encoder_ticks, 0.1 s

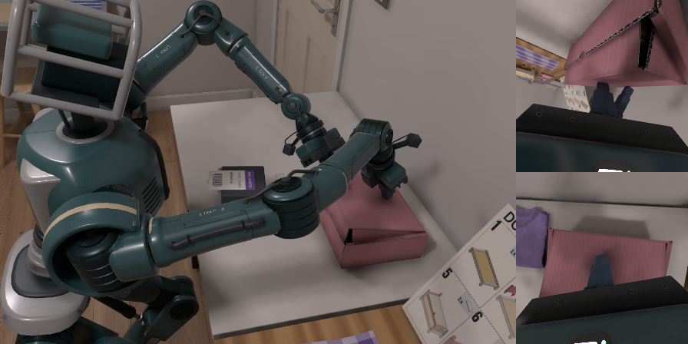R joints 102 5 -105 51 -84 65 28, 668 -23 103, 39 12 -91, 31 -95 1, 0. L joints 124 24 -135 95 -24 13 -39, 561 6 127, 38 -67 -63, 86 51 -1, 0. Torso joints 251. Base. Camera 154 -796 830, 20 77 -61, 97 -22 3
3204,2110,852,2625,1097,2790,2367,0,3455,2320,507,3135,1777,2199,1608,0,251,0,0,2048

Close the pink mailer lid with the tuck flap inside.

3200,2107,850,2621,1097,2790,2364,0,3449,2319,506,3135,1775,2193,1606,0,251,0,0,2048
